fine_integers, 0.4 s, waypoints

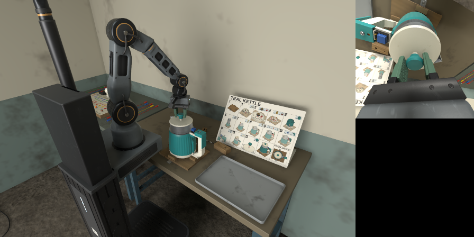R 338 -109 258, 0 1 -100, -40 92 0, 36. Base. Camera -402 -687 736, 68 56 -47, 61 -79 -6
33765,-10920,25829,-6451,30698,92,3627,0,0,0

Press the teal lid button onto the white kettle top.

33756,-10912,24613,-6450,30694,81,49,-4,0,5
